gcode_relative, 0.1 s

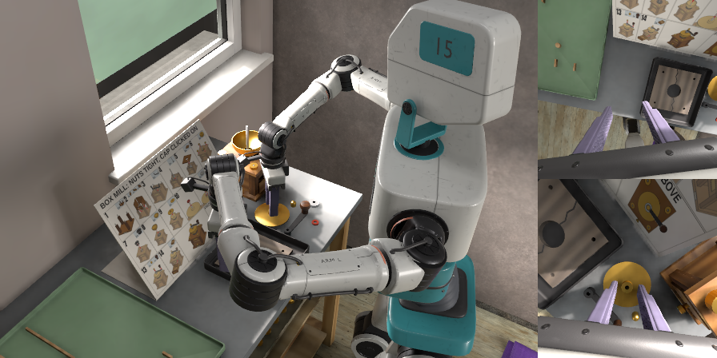R 431 -211 38, 0 0 -100, 43 -90 0, 40. L 450 139 197, 0 0 -100, 5 -100 0, 61. Base. Camera 140 1009 1215, 18 -74 -65, -97 -24 0

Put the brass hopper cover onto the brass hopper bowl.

T1 G91 G1 X0.2 Y-0.3 Z-4.4
